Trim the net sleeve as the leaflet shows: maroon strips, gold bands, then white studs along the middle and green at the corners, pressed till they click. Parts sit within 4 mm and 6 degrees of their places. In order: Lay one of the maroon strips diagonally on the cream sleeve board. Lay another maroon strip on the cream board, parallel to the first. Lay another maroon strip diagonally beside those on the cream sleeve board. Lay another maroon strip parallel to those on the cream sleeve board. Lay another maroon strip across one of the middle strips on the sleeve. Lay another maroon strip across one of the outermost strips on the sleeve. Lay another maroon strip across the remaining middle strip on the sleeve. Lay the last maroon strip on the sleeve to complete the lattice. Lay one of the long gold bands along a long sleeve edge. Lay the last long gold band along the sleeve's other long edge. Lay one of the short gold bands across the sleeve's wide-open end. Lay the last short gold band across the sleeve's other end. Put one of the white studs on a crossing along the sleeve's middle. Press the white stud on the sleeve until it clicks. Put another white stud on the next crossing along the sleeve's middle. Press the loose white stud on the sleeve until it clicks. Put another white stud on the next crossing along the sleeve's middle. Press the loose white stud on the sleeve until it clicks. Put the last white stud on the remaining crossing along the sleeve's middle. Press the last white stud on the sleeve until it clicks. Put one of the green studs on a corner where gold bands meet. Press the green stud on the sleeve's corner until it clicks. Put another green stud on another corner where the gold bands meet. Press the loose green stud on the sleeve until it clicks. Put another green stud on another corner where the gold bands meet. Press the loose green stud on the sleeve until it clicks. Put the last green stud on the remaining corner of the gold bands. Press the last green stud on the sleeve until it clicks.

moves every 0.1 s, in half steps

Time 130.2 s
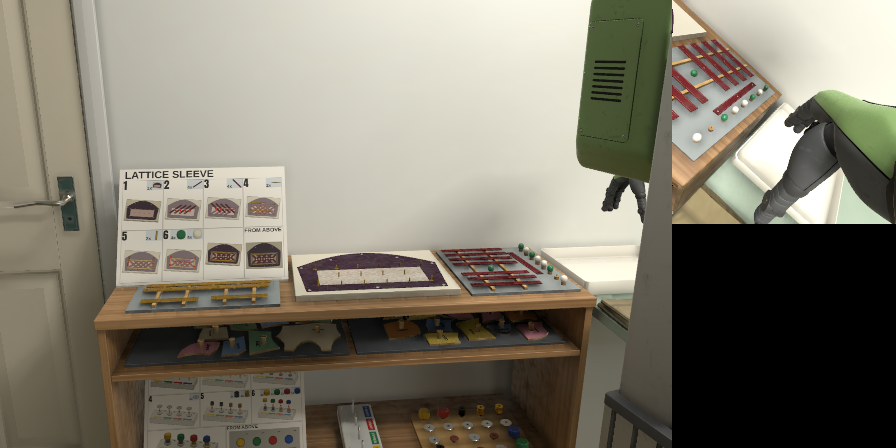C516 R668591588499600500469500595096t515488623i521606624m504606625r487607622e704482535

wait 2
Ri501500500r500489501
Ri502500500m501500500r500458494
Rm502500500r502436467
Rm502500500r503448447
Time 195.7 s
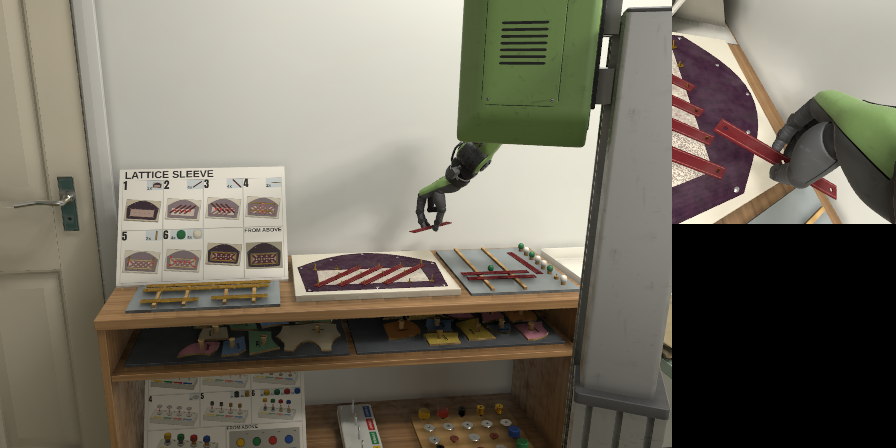C516 R558608626496600497427499569015t515531625i524560626m506561626r490540563e611504579

R438462491500462503500
R441462488501460504500
R444462485503460503500
R447462483501460501500
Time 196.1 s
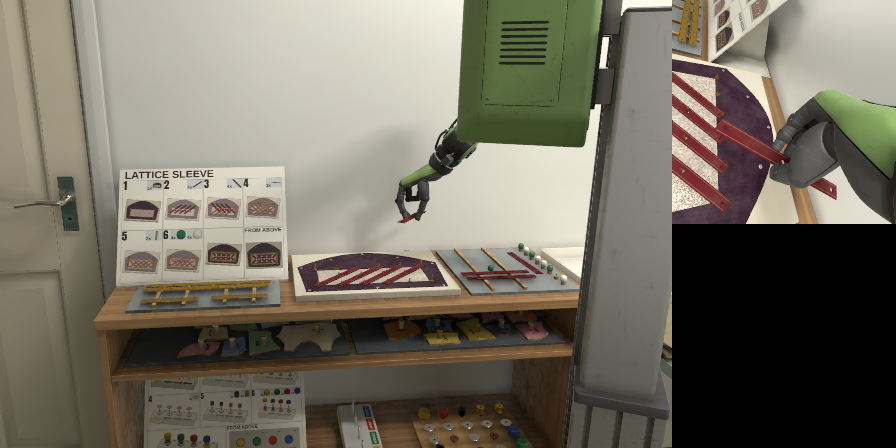C516 R546600624494600496411497545015t515531625i524560626m506561626r490540563e604499582

R449462481500462503500
R450462480501462504500
R452460476501460504500
R453460475501460501500
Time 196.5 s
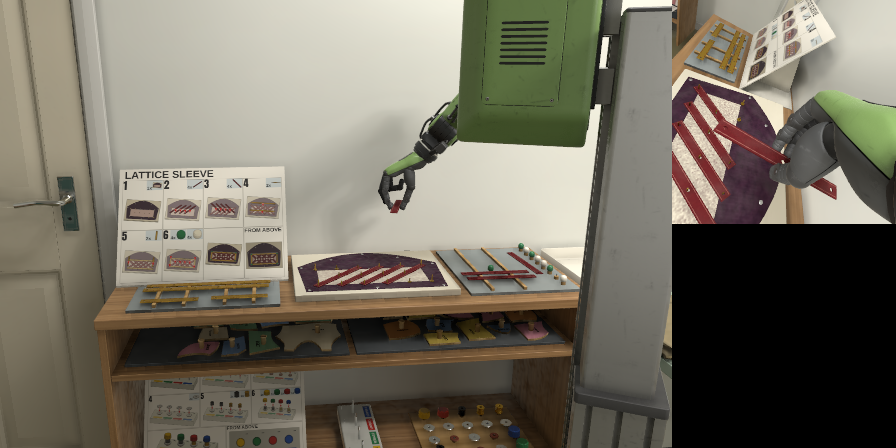C516 R535592619494600496402494518015t515531625i524560626m506561626r490540563e598493585

R458460473501462501500
R459462472500462503500
R463460471501460504500
R465460470501460504500
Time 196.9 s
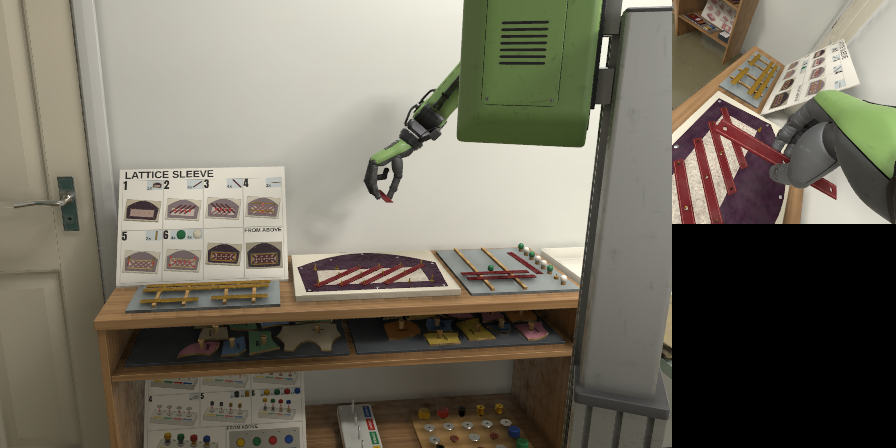C516 R527584614493600495401493490015t515531625i524560626m506561626r490540563e591487587

R466460468501462504500
R468460467500462503500
R471460467500460503500
R472458466500460503500
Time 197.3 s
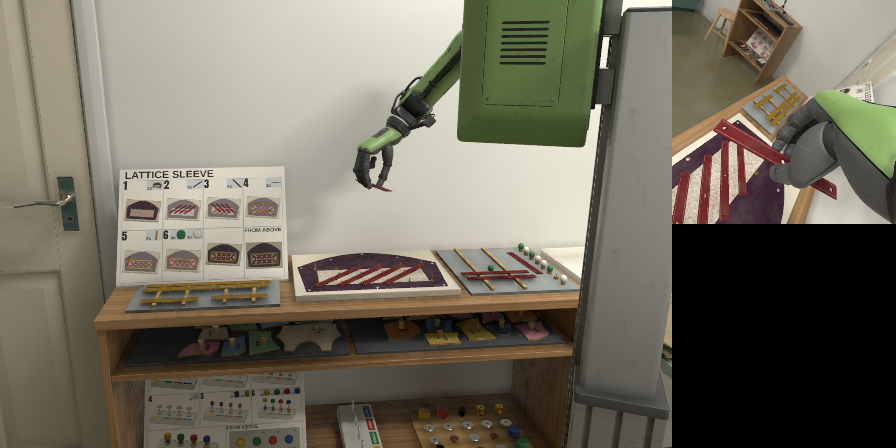C516 R520576607492600494408490462015t515531625i524560626m506561626r490540563e584481588

R475458466500460503500
R478460466500462503500
R479460465498462504500
R482460465498462504500
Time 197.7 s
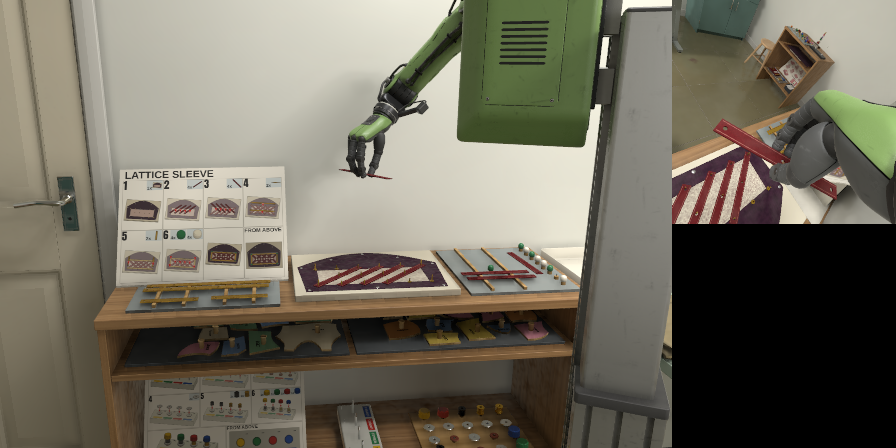C516 R515567600492599492422488438015t515531625i524560626m506561626r490540563e577475587

R488466471497468503500
R491476478499476501500
R497488487
hold
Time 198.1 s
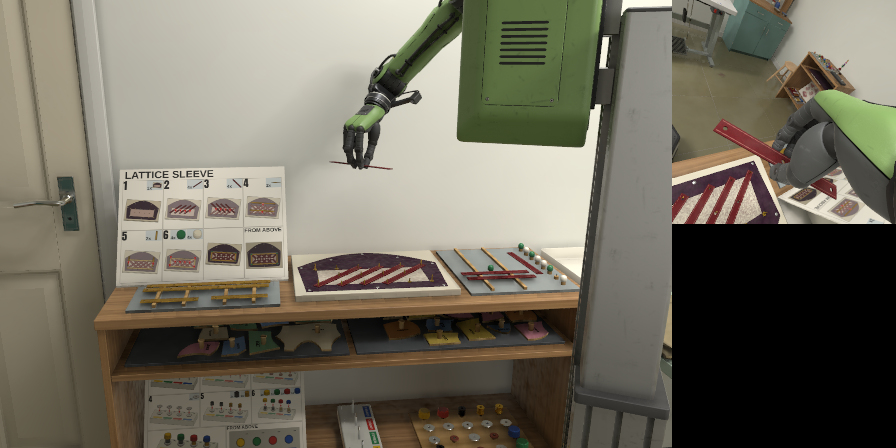C516 R513562595492599490435487425015t515531625i524560626m506561626r490540563e572471587

hold
R501498501500500500500
R500498500
R499500499
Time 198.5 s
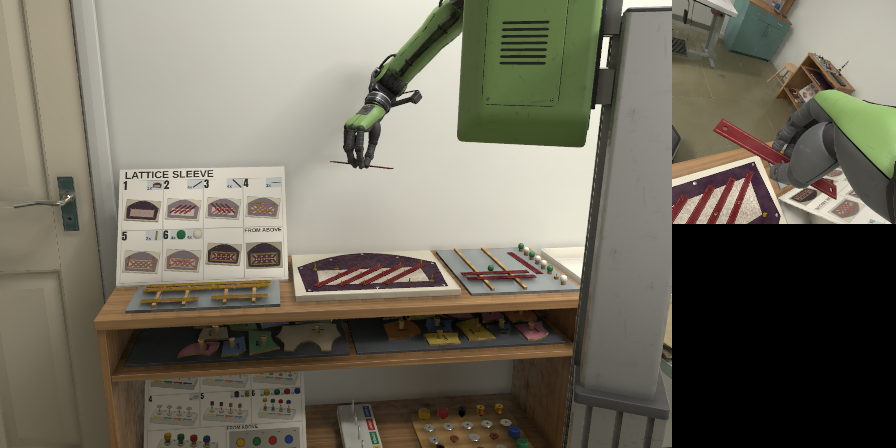C516 R513562595492599489435487425015t515531625i524560626m506561626r490540563e573471587

R499506499
R500514500e500514500
R500524500e500524500
R500534500e500534500
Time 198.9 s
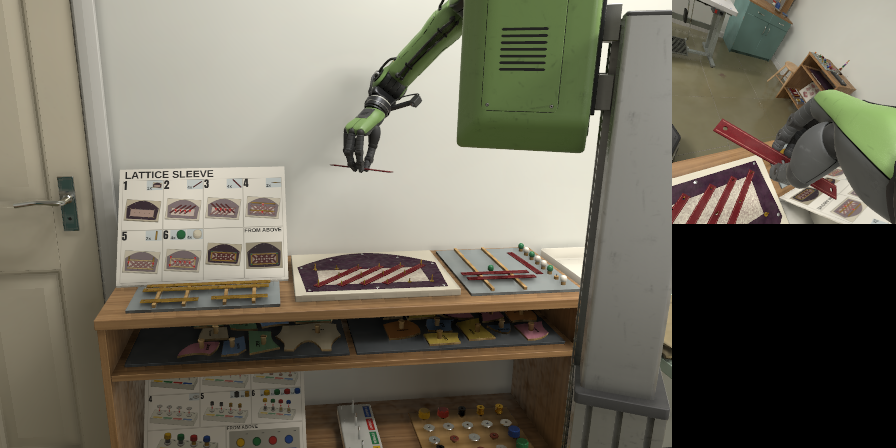C516 R513565595492599490435487425015t515531625i524560626m506561626r490540563e573474587

R500544500e500542500
R500550500e500548500
R500558500e500550500
R500556500e500548500
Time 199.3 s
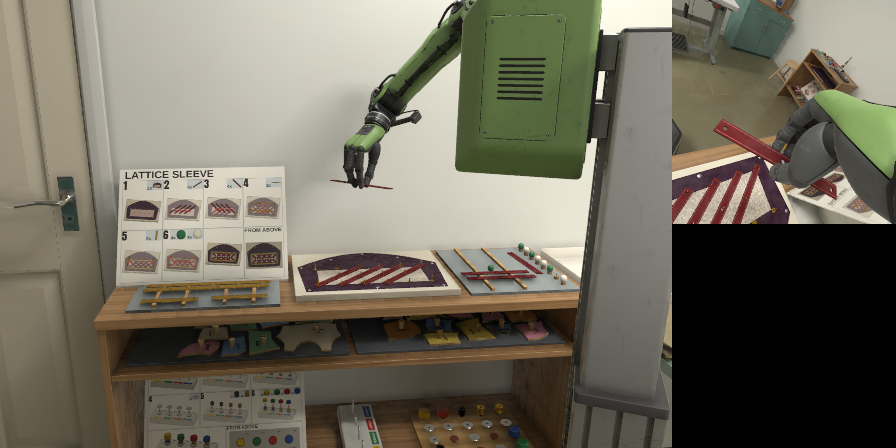C516 R514575595492599490435487425015t515531625i524560626m506561626r490540563e573484587

R497548500e500546500
R496546501e500546500
R497546500e500546500
R497548500e500546500
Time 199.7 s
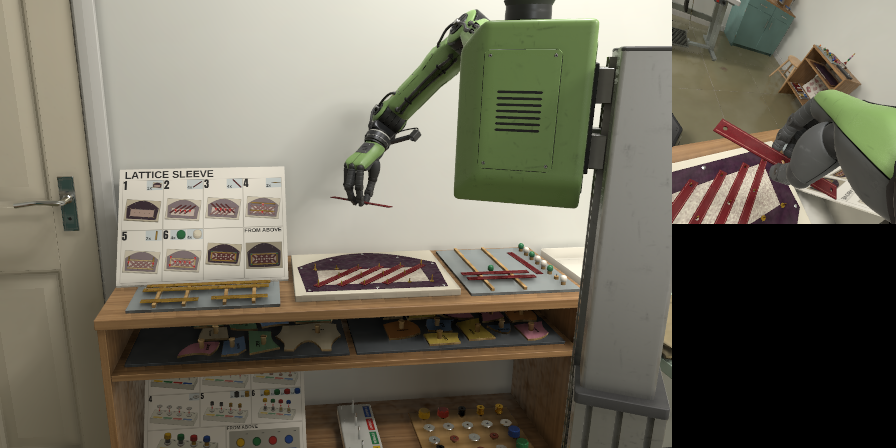C516 R514585595492599490435488425015t515531625i524560626m506561626r490540563e573494587

R499548501e500546500
R499546501e500546500
R499546501e500546500
R497550500e500546500
